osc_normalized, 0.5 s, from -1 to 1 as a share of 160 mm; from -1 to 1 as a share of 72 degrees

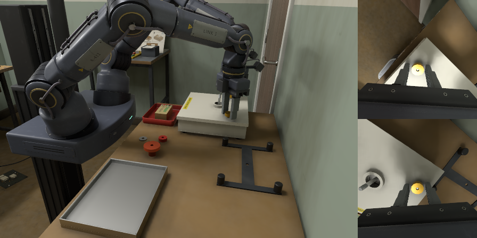R 569 -43 934, 0 0 -100, 60 -80 0, 37. L 570 141 932, 0 0 -100, 60 -80 0, 36. Base. Camera 572 -795 1254, -20 88 -43, 97 22 1

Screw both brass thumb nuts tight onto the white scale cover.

[0.001, -0.002, 0.000, 0.003, 0.001, 0.827, 0.34, 0.000, -0.002, -0.001, 0.003, -0.001, 0.830, 0.35, 0.000, 0.000, 0.000]
